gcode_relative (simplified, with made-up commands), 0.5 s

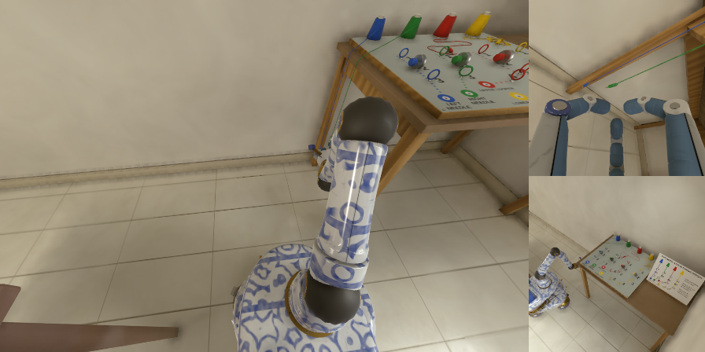R 604 -214 462, 89 -37 -25, -22 -85 48, 22, tips 0 -19 133, 16 9 132, -17 9 132. Base. Head -7 51. Camera 15 142 1045, 62 -7 -78, -11 -99 0

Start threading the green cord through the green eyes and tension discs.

G91 G1 X27.4 Y-14.0 Z-31.2 A-7.3 B-17.2 C1.0 S22.0
